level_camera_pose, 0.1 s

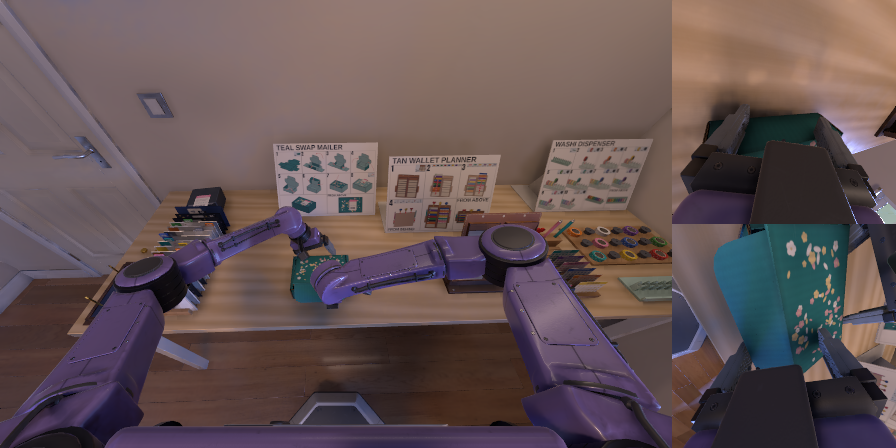R -12 635 321, -1 91 42, -3 -42 91, 94. L -57 670 454, 41 91 1, 91 -41 2, 94. Base. Head 0 48. Camera 713, 0 74 67, 100 0 0
R497659330499591542497458591094 L486667363541591501591459502094 B500500500 E500500

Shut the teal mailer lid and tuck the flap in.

R497655335499591542498458591094 L486668363541591501591459503094
